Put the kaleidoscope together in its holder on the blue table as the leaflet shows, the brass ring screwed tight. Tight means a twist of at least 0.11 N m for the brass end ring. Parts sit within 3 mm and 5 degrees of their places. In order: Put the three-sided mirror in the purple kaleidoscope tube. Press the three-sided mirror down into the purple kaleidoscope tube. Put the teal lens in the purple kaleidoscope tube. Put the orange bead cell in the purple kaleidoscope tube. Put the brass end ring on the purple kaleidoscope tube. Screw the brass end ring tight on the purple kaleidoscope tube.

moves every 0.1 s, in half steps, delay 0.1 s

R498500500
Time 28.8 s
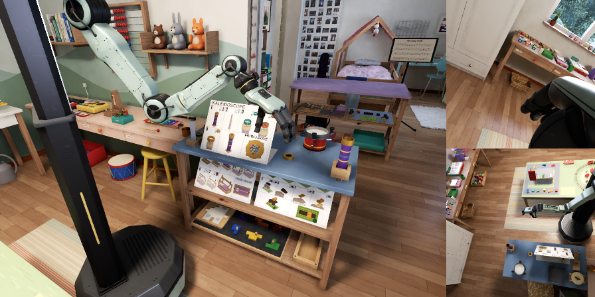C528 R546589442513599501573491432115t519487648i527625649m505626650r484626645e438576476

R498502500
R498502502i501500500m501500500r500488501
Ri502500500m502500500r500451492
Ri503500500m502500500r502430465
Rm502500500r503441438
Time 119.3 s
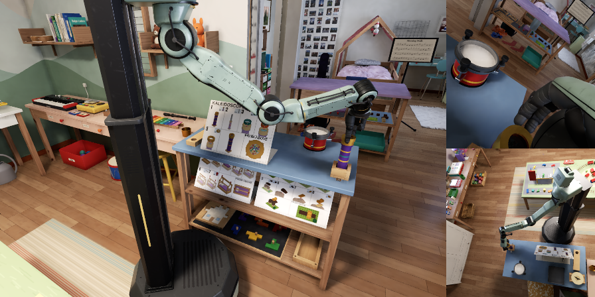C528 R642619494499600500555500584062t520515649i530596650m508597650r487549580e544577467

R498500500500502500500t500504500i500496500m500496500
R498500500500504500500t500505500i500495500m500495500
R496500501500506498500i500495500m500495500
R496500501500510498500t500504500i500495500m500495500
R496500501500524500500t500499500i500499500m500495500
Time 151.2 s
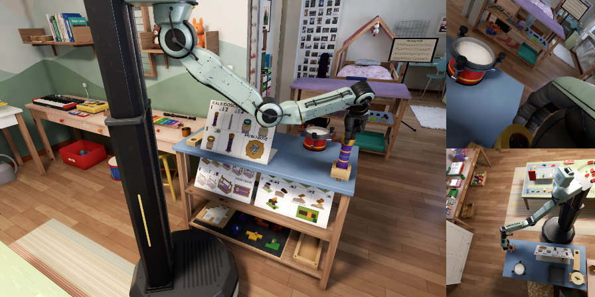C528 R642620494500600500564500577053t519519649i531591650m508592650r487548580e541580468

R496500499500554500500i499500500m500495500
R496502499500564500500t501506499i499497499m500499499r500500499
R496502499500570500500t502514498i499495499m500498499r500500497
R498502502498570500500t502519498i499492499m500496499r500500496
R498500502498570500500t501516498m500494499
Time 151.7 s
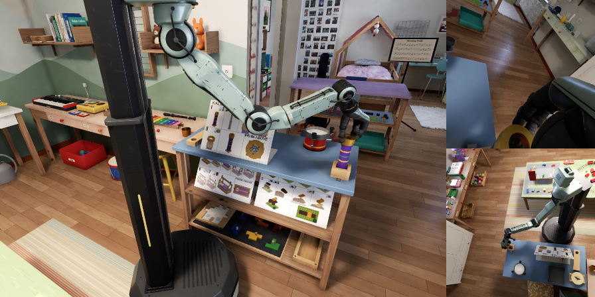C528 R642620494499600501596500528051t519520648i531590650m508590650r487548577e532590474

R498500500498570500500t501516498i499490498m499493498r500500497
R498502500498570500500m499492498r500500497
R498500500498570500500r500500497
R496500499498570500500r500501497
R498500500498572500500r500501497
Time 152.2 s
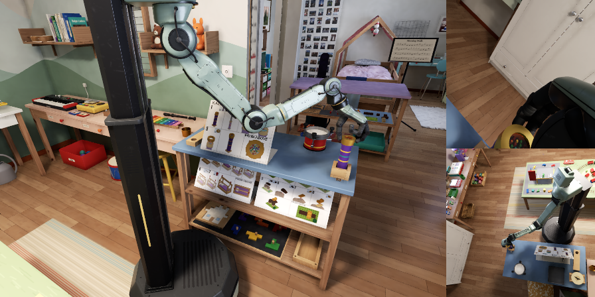C528 R642620493500600501595500468050t519520649i531589650m508590649r487548573e530591481

R498500500498574502500
R498500500498574502500r500501497
R496500501498570502500
R496500501498566502500
R496500499498554502500r499502499
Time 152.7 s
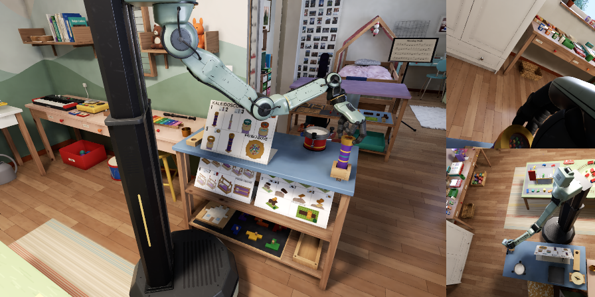C528 R642621494501600501548501412050t518520649i531589650m508590649r487550568e540577493

R496500499498528502500
hold
hold
hold
R496500499500498500500t501510499i499495499m500496499
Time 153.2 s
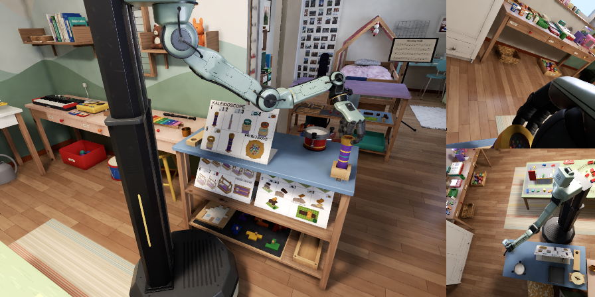C528 R642621494500600500537500407050t518520649i531589650m508590649r486552568e543573495

R496500499500496500500t500502500i500499500m500499500
R496500499500494500500t500499500i500501500m500501500
R496500499500488500500
R497500497500474498500t500499500i500501500m500501500
R497500497500460498500i500501500m500501500
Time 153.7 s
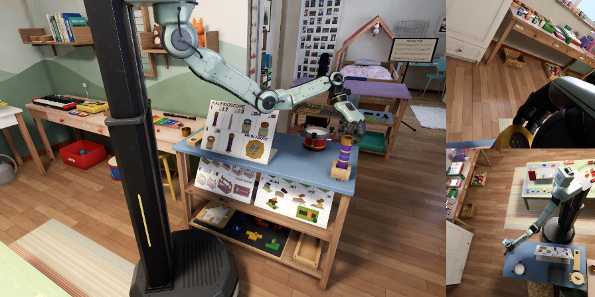C528 R642620494500600500545500411054t519518649i531591650m508591650r486552568e542574494

R496500499500444500500t500496500i500504500m500504500
R498500500500432500500t500495500i500505500m500505500r500498505
R498502500500426498500t500497500r500499506
R498502500500426498500t501500500r500499506
R497500497502428500500r501499506
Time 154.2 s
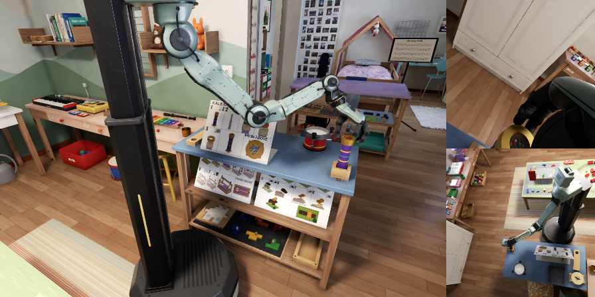C528 R642621494500600500587500451063t519514649i531596650m508596650r486551573e533587487

R496500499502428500500r501498505
R498500500502428498500r501498504
R498500500502430498500
R498500498502430500500r500500501
R498500500502430500500
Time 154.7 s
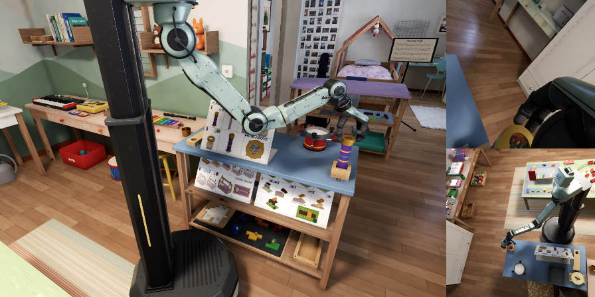C528 R642620494500600499597500524062t519515649i531596650m508596650r487548579e531590475

R498500500502430500500
R498500500504430501500
R496500499503430503500
R496500499502430500500
R496498499502452500500
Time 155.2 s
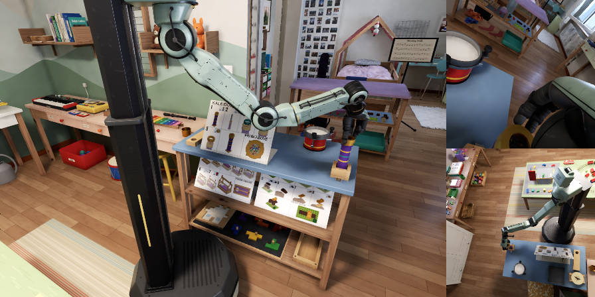C528 R642621494500600499561500579062t519515649i531596650m508596650r487549579e541580468

R496498499502482500500
hold
hold
Rt500501500i500499500m501499500
R496500499500504502500t500505500i500495500m501496500
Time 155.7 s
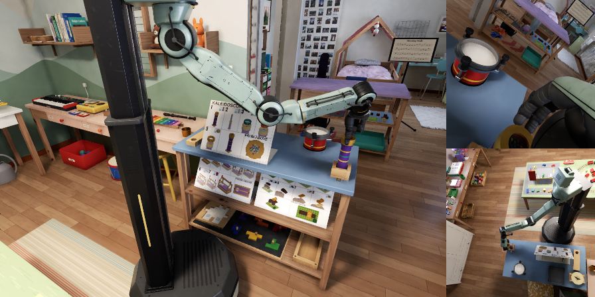C528 R642620494500600500555500584062t519515649i531596650m508596650r487549579e543578467

R496500499500506502500m500495500
R496500501500510500500t500505500i500495500m500495500
R498500502500524498500t500504500i500495500m500495500
R498500500500542500500t500499500i500499500m500495500
R496500499500556500500t501504500i499498500m500499500
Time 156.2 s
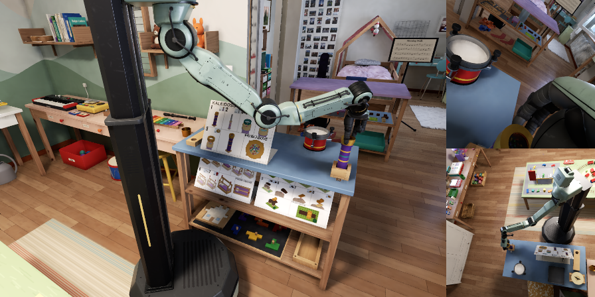C528 R642621494500600500567500574053t519519649i531590650m508591650r487549579e541580468

R496502499500564500500t501514498i499495499m500496499r500500497
R496502499500568500500t502523496i499491498m500493497
R498502502498570500500t502522496i499489498m499491497r500500496
R498500502498572500500t502523496i499487498m499488497r500500497
R498500500498568500500r500500497
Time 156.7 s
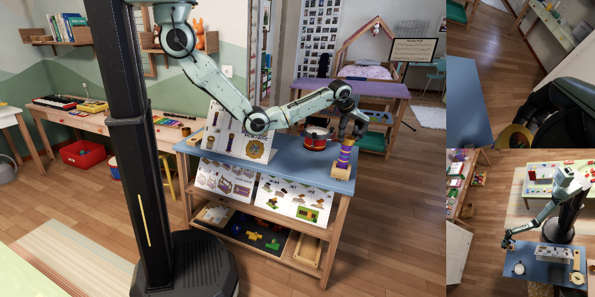C528 R642621494499600501598500521050t519521649i531590650m508590649r487549575e532590474

R498500500498558500500r500500497
R498500500498548500500r500500497
R498500500498544500500t504523496r500501497
R496500499498544500500r500501497
R496500499498544500500
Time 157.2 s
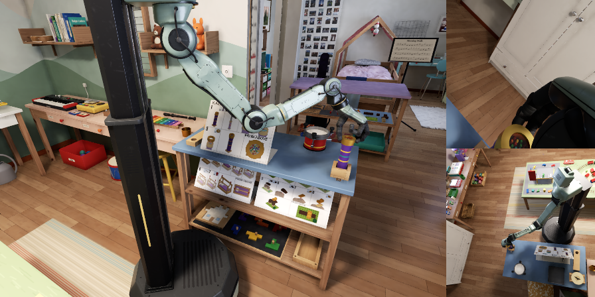C528 R642621494500600501596500471049t517521649i532589650m508590650r487549571e530591481

R498500500498544500500r500501498
R498500500498544500500
R496502499498544502500t508523496r499501498
R496500499500544502500
R497502497500542500500t514523496i497490498r500501499
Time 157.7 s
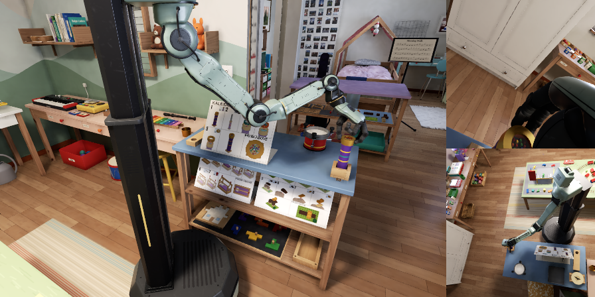C528 R642621494500600500576500436049t512521648i533587650m508591650r486551568e533586488

R496500499500490500500
Rt516523496i496489498
hold
hold
hold
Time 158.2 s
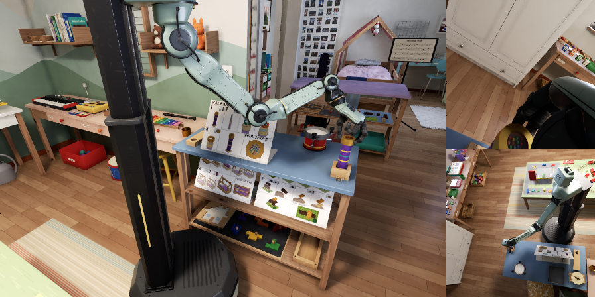C528 R642621494500600501577500437049t518521649i531590650m507588650r487552567e534586488

hold
hold
Rt506518497i498490498m500493498
Rt502506500i499497500m500498500
Rt500499500i500501500m500501500
hold
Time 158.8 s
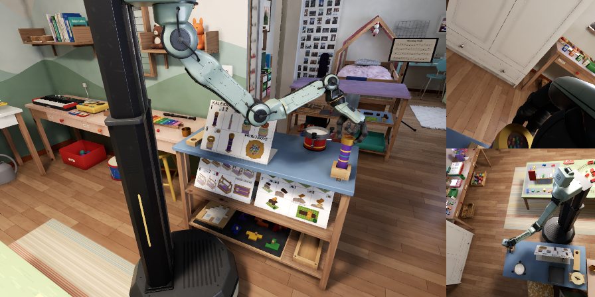C528 R642621494500600501577500437051t518520649i531590650m507589650r487552567e534586488

Rt501500500i500501500m500501500
Rt501500500i500501500m500501500
Rt501497500i500503500m500503500
Rt501494500i500507500m500507500r500499504
Rt501491500i499509500m500509500r500498506
Rt501492500i499509500m501510500r500499506
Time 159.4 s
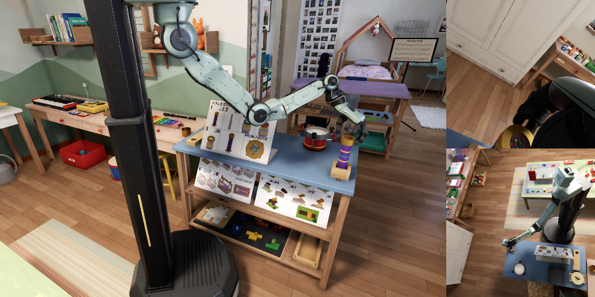C528 R642621494500600501577500436062t519515649i532596650m507595650r487551569e534586488

Rr500499507
Rr500499506
Rr500499505
R498498500
hold
